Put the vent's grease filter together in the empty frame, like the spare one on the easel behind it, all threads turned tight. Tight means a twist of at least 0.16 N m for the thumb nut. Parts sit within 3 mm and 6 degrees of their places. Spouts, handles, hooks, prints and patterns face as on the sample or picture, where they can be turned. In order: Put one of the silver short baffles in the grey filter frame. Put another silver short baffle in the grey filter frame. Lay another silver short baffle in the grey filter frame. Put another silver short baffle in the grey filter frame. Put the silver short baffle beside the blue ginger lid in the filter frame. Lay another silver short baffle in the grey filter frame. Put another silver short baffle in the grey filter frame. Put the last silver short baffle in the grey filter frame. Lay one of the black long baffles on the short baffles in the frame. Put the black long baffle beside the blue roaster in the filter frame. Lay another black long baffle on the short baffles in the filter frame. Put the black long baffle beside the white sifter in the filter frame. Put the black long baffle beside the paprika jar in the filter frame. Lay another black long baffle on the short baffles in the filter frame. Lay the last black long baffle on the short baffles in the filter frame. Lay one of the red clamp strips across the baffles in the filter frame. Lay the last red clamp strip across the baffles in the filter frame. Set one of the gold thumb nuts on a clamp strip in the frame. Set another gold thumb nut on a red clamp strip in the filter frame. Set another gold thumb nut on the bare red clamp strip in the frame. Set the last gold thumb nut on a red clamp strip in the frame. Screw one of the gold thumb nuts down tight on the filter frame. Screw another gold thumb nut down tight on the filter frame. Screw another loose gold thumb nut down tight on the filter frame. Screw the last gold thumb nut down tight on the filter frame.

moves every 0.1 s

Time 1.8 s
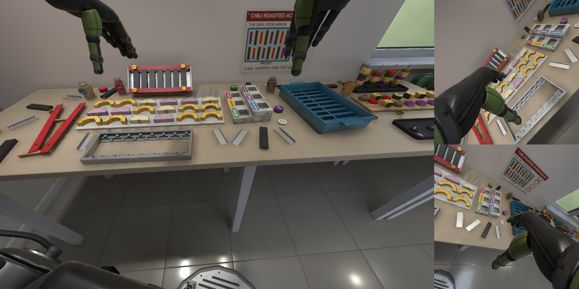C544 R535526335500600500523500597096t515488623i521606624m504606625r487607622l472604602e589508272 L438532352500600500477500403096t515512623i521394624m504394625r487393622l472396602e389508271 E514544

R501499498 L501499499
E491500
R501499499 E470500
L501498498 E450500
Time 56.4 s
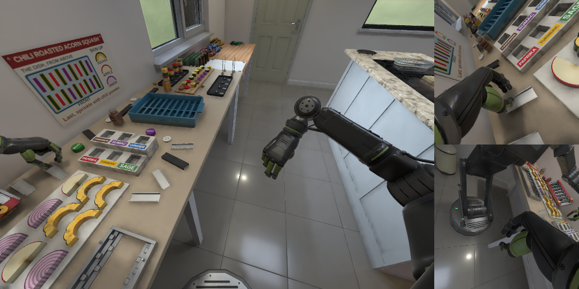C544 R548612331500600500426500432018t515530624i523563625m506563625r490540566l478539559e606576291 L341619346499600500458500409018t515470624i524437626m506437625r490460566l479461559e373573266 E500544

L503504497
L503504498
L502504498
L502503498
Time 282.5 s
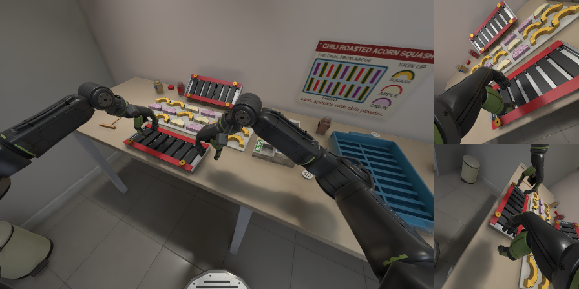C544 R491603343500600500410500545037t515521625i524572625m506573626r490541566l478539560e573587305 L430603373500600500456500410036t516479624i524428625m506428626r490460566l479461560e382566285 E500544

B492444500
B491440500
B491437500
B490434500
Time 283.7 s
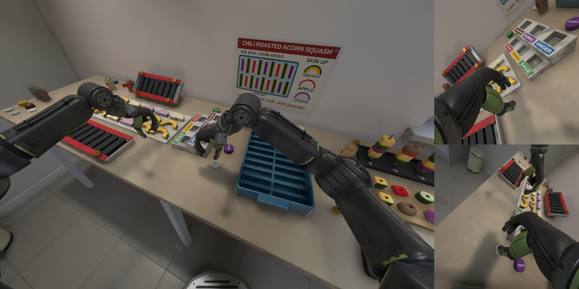C544 R491603343500600500410500544037t515521625i524572625m506573626r490541566l478539560e571587305 L429603373500600500456500410036t516479624i524428625m506428626r490460566l479461560e380566285 E500544

B490436499
B491438500
B491442500
B492447500
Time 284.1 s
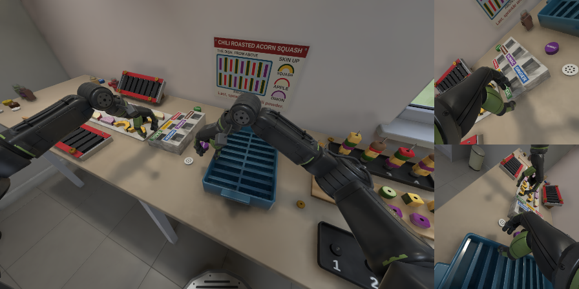C544 R490603343500600500410500544037t515521625i524572625m506573626r490541566l478539560e571587305 L429603373499600500456500410036t516479624i524428625m506428626r490460566l479461560e380566285 E500544

B493451500
B494455500
B494461500
B495467499
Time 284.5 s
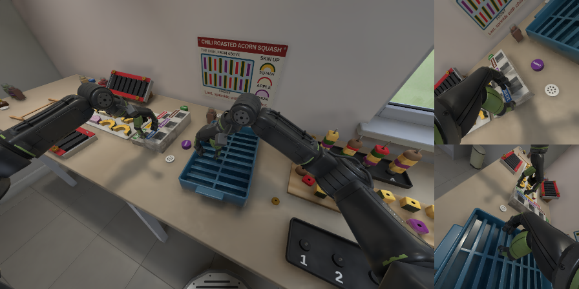C544 R490603343500600500410500545037t515521625i524572625m506573626r490541566l478539560e572587305 L429603373499600500456500410036t516479624i524428625m506428626r490460566l479461560e381566285 E500544

B496472499
B496478500
B497485501
B499491500
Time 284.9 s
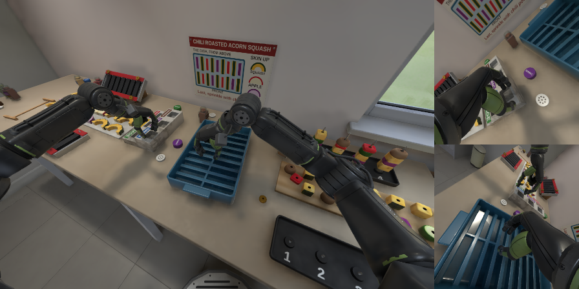C544 R490603343500600500410500544037t515521625i524572625m506573626r490541566l478539560e574587305 L429603373499600500456500410036t516479624i524428625m506428626r490460566l479461560e382566285 E500544

hold
hold
R499499499
hold
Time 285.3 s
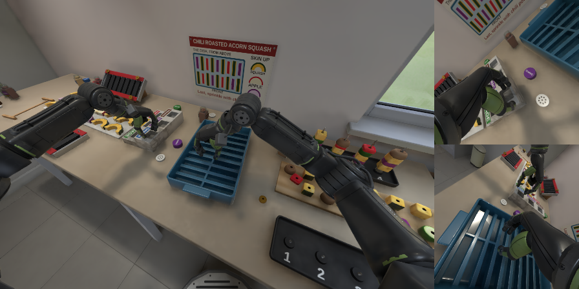C544 R491603343500600500410500544037t515521625i524572625m506573626r490541566l478539560e576587305 L429603373500600500456500410036t516479624i524428625m506428626r490460566l479461560e384566285 E500544

hold
hold
hold
hold
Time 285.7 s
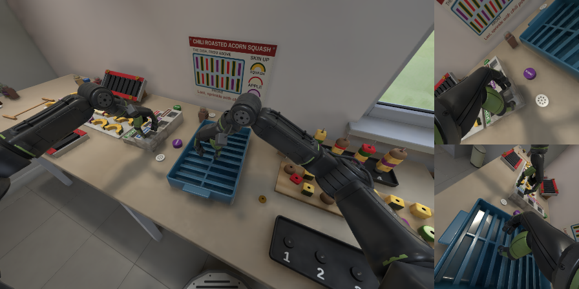C544 R491603343500600500410500545037t515521625i524572625m506573626r490541566l478539560e575587305 L429603373500600500456500410036t516479624i524428625m506428626r490460566l479461560e384566285 E500544

hold
hold
R512494504500506500500 L512494493500503500500
R526489510500513500500 L524490486500506500500
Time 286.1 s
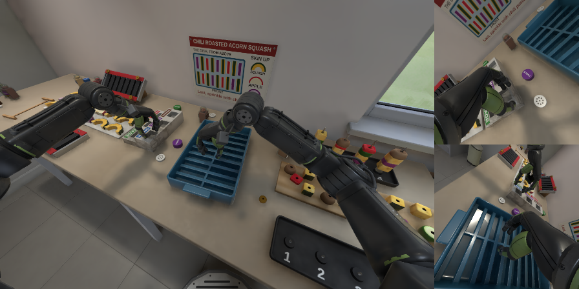C544 R494602344500600500413500550037t515521625i524572625m506573626r490541566l478539560e577586304 L433602371500600500453500412036t516479624i524428625m506428626r490460566l479461560e384566285 E500544

R541488517500522500500 L539489479500509500500
R552491522500528500500 L550491473500512500500
R557494525501531500500 L556492469500514500500
R557496524500531500500 L556494468500515500500e511498512
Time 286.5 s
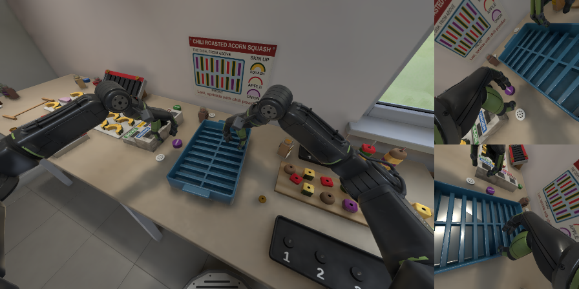C544 R516599355500600500442500581037t515521625i524572625m506573626r490541566l478539560e588584301 L454598360499600501438500422036t516479624i524428625m506428626r490460566l479461560e386566288 E500544

R556497524500531500500 L555496469500514499500
R556498525500531499500 L555497469499514499500
R556499525500531499500 L556498469499515500500
R556499525500531499500 L556498469500514500500
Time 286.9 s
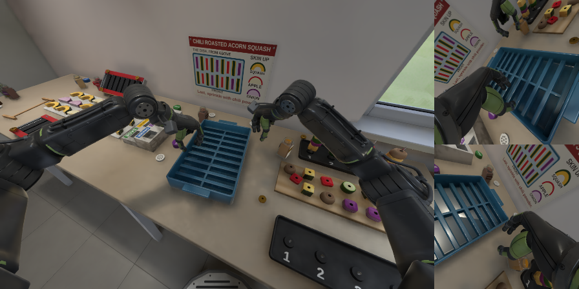C544 R541598366499600499486500599037t515521625i524572625m506573626r490541566l478539560e596583296 L478598346499600500422500438036t516479624i524428625m506428626r490460566l479461560e393566295 E500544

R557499525501531499500 L556499468500514499500
R556499525501532499500 L555500468500514499500e531501520
R555500524500531499500 L554503469500514500500e535501520
R555501525501531499500 L555506469500515500500e538504519
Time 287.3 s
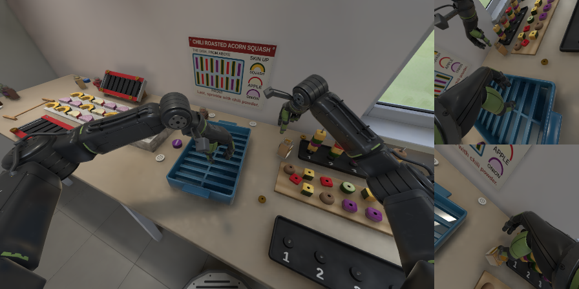C544 R566599378499600500533501594037t515521625i524572625m506573626r490541566l478539560e598580295 L502599333499600500410500456036t516479624i524428625m506428626r490460566l479461560e407567304 E500544

R555505525501531499500 L554509469500514499500e541506517
R555509525500531499500 L553511469500514499500
R553515524500530499500 L551515470500513499500
R549520522501528498500 L546520472500512499500
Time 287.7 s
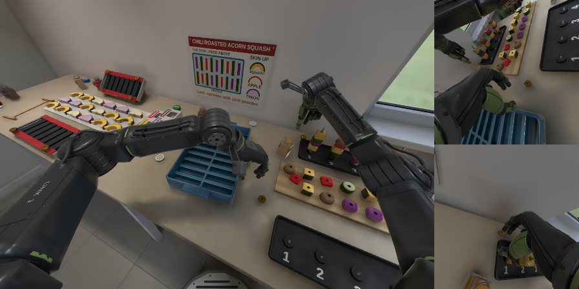C544 R590604389499600499572501569037t515521625i524572625m506573626r490541566l478539560e594577299 L526605320500600500403500475036t516479624i524428625m506428626r490460566l479461560e425570310 E500544

R538525517501522498500 L535523478500510500500
R525527512501516499500 L524523485500507499500
R512523506501508499500 L512520491
R502517502500502499500 L503515495
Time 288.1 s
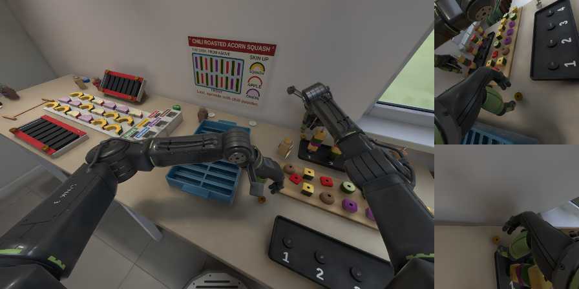C544 R601615393500600500585500553037t515521625i524572625m506573626r490541566l478539560e587577303 L535615315500600500401500484036t516479624i524428625m506428626r490460566l479461560e435576310 E500544

R498509499500500499500 L499508498500500500500
R498502499 L499503499
hold
hold
hold
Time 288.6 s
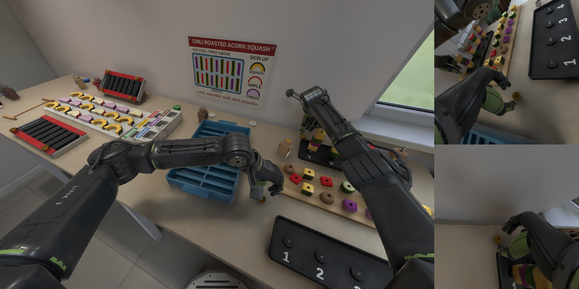C544 R601617394500600500585500553037t515521625i524572625m506573626r490541566l478539560e586578303 L535617315500600500401500484036t516479624i524428625m506428626r490460566l479461560e436578310 E500544

hold
hold
R497498498 L497499499
R496498498e500496501 L496499499
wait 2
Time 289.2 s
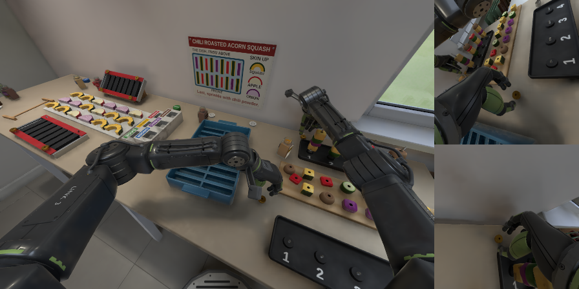C544 R600617393500600500585500553037t515521625i524572625m506573626r490541566l478539560e587577303 L534617315500600500401500484036t516479624i524428625m506428626r490460566l479461560e435578310 E500544

hold
R499500499500505500500t500503500i500499500m500498500 L500505498
R500502499500509500500t501508499i499497500m500496499r500500499l500500499 L501512497
R500504500500512500500t500504500i500498500m500498500r500499500 L501514497
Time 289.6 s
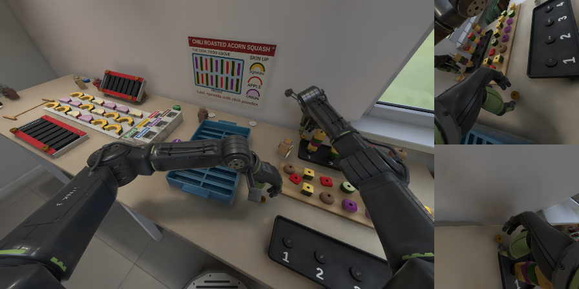C544 R600618394500600500588500547032t515524624i524571625m506571625r490541566l478539560e584576305 L535620314500600500401500484036t516479624i524428625m506428626r490460566l479461560e435580310 E500544

R501507500501514500500t500499500l501500500 L500513498t499495500i500505500m500505500
R501509500501512500500i500501500m500501500r500500501 L499511498
R501510499500508500500t500504500i500495500m500495500 L499509499t500495500i500505500m500506500
R500511498500504499500t500505500i500495500 L499505499t500496500i500505500m500506500
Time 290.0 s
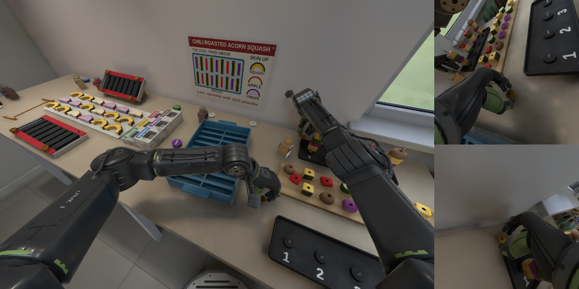C544 R601623394499600500595501531030t515525624i524569625m506569625r490540566l479539560e576574308 L535625314500600500401500484026t515474624i524433625m506433626r490460566l479461560e436583309 E500544

R499510498t500505500i500495500m500495500 Lt500496500i500505500m500506500
R499506497t500504500i500495500m500495500 Lt500496500i500505500m500506500
Rt500504500i500495500m501500500 L499500499t500499500i500501500m500501500
Rt500501500i500499500m500499500 Lt501493498i499502499m500502498l500500499
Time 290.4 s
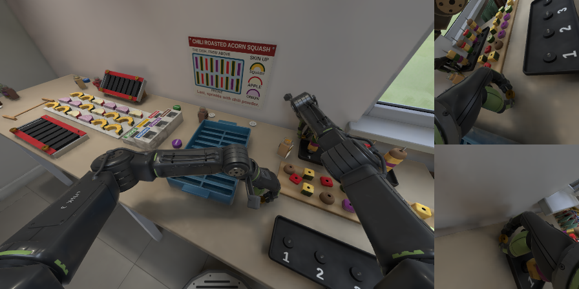C544 R601626394500600500595500530020t515529625i524563626m506564626r490540566l479539560e575575309 L535626314500600500401500484021t515473625i524437626m506438626r490460566l479461560e436583309 E500544

Rt500506498i499498499m500497499r500500499l500500499 Lt501488496i499504498m500505497r500500497l501500498
Rt501512496i499495498m500494497r500500497l500500497 Lt501485496i499507498m500507497l501500497
Rt501514496i499493498m500493497 Lr500500497
R498499498r500500497l501500497 Lr500500497l501500497
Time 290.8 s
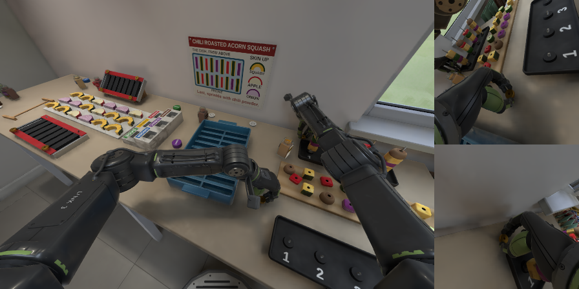C544 R601626394500600500595500530018t515531624i524563625m506564625r490540564l479539557e575575309 L535626314500600500401500484018t515471624i524437625m507438625r490460563l479461557e436583308 E500544

Rt501513496i499493498m499493498r500500497 Lr500500497
R499492498r500500497l501501498 L499494499r500500497l500499498
R499481498r500500497l500500498 L499485499r500499497l500500498e500488504
R499465498r500500497l500500498 L499473499e501481506
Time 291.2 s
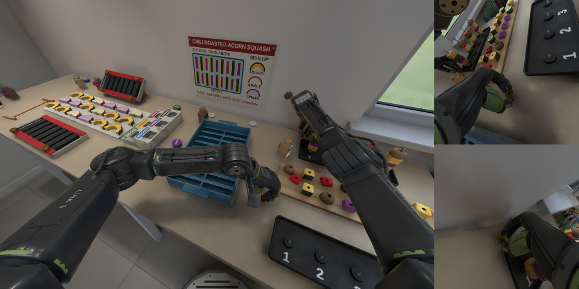C544 R601623394500600500595500530011t515535623i523560625m505561624r490540560l479540554e576574308 L535623314500600500401500484018t515470624i524437625m507438625r490460559l479461554e436581309 E500544

R499450498t501510497l500500498 L499462499i498508498r500499498l500499498e502479506
R499446498500501500500t501506499i500498500m501498499r500501498l500501498 L500459499
R498453498 L500464499
R498466498r499501498l500501499 L499474499r499499499l500499499
